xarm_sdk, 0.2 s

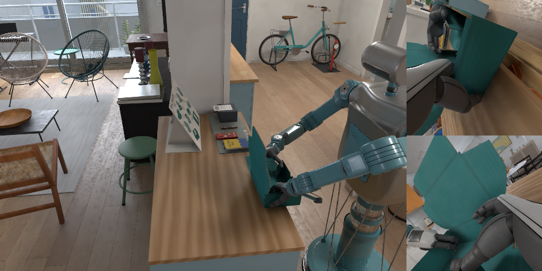R 495 -60 934, -1 99 -11, 99 3 12, 84, tips 17 -7 121, 22 92 125, 4 92 125. L 536 130 880, 50 7 -86, -4 100 6, 3, tips 16 -48 121, 21 -66 124, 4 -67 123. Base. Camera 877 1012 1737, -7 -86 -50, -100 9 -2
right.set_servo_cartesian([495.3, -60.0, 934.5, 131.7, -80.7, 139.4])
right.set_gripper_position(746)
right.move_thumb(16.7, -7.0, 120.8)
right.move_index(21.6, 92.1, 125.0)
right.move_middle(3.9, 92.5, 125.2)
left.set_servo_cartesian([536.5, 130.4, 880.1, 175.9, 30.4, -179.6])
left.set_gripper_position(30)
left.move_thumb(16.4, -48.2, 120.5)
left.move_index(20.8, -66.4, 123.6)
left.move_middle(4.2, -66.9, 123.4)
base.move(0.0, 0.0, 0.0)

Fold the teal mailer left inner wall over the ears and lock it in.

right.set_servo_cartesian([494.6, -59.3, 927.3, 128.1, -80.3, 143.3])
right.set_gripper_position(764)
right.move_thumb(6.7, -9.7, 118.7)
right.move_index(21.5, 92.3, 125.0)
right.move_middle(2.9, 90.6, 125.3)
left.set_servo_cartesian([534.1, 125.5, 876.2, 176.5, 31.4, -179.9])
left.set_gripper_position(0)
left.move_thumb(18.4, -72.2, 107.5)
left.move_index(20.8, -52.4, 119.6)
left.move_middle(4.3, -59.1, 120.9)
base.move(-0.1, 0.1, 0.0)
